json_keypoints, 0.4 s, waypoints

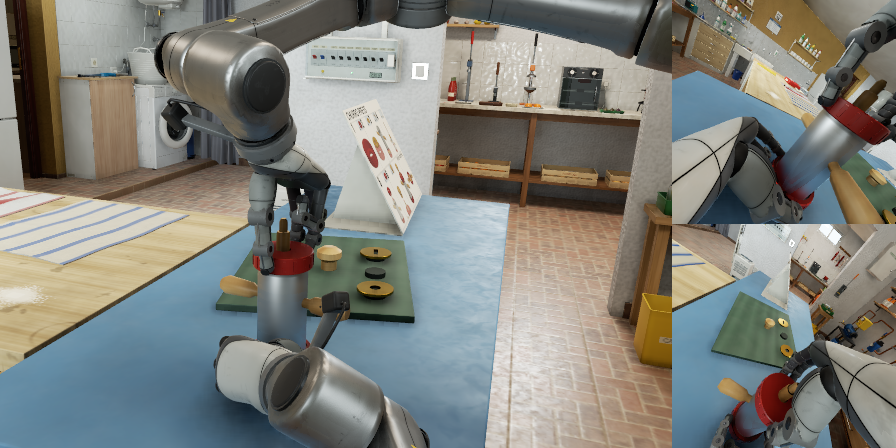R 588 -137 150, 1 1 -100, -30 -96 -1, 64, tips 12 11 134, 26 91 135, 7 91 135, -11 46 60. L 591 -122 26, -3 -92 -39, -100 1 4, 45, tips 12 -8 134, 17 -90 136, 7 -48 67, -11 -47 60. Base. Camera 394 512 381, 19 -94 -27, -98 -21 4
{"right": {"points": [586.6, -138.2, 270.4, 599.9, -97.5, 150.7, 575.2, -177.3, 150.0], "thumb": [12.2, 11.3, 133.8], "index": [26.2, 91.2, 135.4], "middle": [7.0, 90.8, 135.2], "ring": [-10.7, 46.4, 60.1]}, "left": {"points": [594.1, -10.9, 72.3, 558.5, -121.1, 27.2, 623.3, -121.9, 24.6], "thumb": [11.6, -8.2, 134.0], "index": [16.6, -90.2, 135.7], "middle": [6.7, -48.4, 67.4], "ring": [-10.9, -47.0, 60.1]}, "base": [0.0, 0.0, 0.000]}

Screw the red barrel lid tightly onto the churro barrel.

{"right": {"points": [586.5, -138.8, 266.2, 618.9, -124.7, 146.4, 555.8, -152.4, 145.9], "thumb": [13.1, 42.1, 128.8], "index": [24.3, 75.4, 134.3], "middle": [6.9, 75.6, 132.1], "ring": [-10.7, 46.2, 60.3]}, "left": {"points": [594.4, -10.7, 72.1, 566.3, -121.0, 26.7, 616.3, -121.5, 24.6], "thumb": [12.7, -31.6, 132.0], "index": [17.6, -68.2, 132.6], "middle": [6.7, -48.3, 67.7], "ring": [-10.9, -46.4, 60.2]}, "base": [0.1, 0.0, 0.000]}
